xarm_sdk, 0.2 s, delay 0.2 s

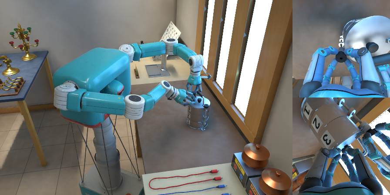R 503 238 957, 68 51 -53, 41 34 85, 7, tips 0 -10 123, 10 0 123, 0 10 123, -10 0 124. L 481 328 962, 0 1 -100, 95 -30 0, 26, tips 0 19 121, 19 0 122, 0 -20 122, -20 0 121. Base. Camera 798 -953 1761, -38 75 -54, 90 43 -3
right.set_servo_cartesian([502.5, 237.9, 957.2, 122.2, 1.0, 127.4])
right.set_gripper_position(47)
right.move_thumb(0.0, -10.2, 123.1)
right.move_index(10.2, 0.0, 123.3)
right.move_middle(0.0, 10.1, 123.2)
right.move_ring(-10.3, 0.0, 123.6)
left.set_servo_cartesian([481.1, 327.8, 961.6, -180.0, -0.4, 72.5])
left.set_gripper_position(176)
left.move_thumb(0.0, 19.1, 120.6)
left.move_index(19.5, 0.0, 121.9)
left.move_middle(0.0, -20.4, 121.8)
left.move_ring(-19.8, 0.0, 121.5)
base.move(0.0, 0.0, 0.0)

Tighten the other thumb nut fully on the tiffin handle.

right.set_servo_cartesian([504.1, 237.2, 950.4, 122.4, 1.1, 127.2])
right.set_gripper_position(147)
right.move_thumb(0.0, -25.1, 128.0)
right.move_index(10.6, 0.0, 123.3)
right.move_middle(0.0, 9.8, 123.6)
right.move_ring(-10.6, 0.0, 123.3)
left.set_servo_cartesian([481.7, 327.8, 961.3, -180.3, -0.1, 113.0])
left.set_gripper_position(56)
left.move_thumb(0.0, 13.0, 122.5)
left.move_index(11.5, 0.0, 121.8)
left.move_middle(0.0, -12.3, 121.6)
left.move_ring(-11.9, 0.0, 121.7)
